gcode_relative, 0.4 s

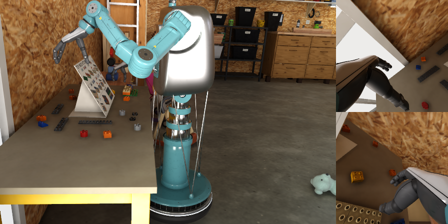R 374 -484 795, 0 1 -100, 94 -35 0, 68, tips 15 6 124, 21 87 125, 4 91 125. L 501 328 1041, 0 0 -100, -100 -8 0, 96, tips 15 12 123, 21 -106 124, 4 -106 125. Base. Camera 222 1543 1223, -10 -95 -31, -100 9 5

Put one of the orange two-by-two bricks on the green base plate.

T1 G91 G1 X79.0 Y-28.3 Z-0.2 A0.2 B0.2 C-23.6 S49.4
T1 M100 (thumb) 0.0 3.7 0.0
T1 M100 (index) 0.0 -4.6 0.0
T1 M100 (middle) 0.0 -8.2 0.2
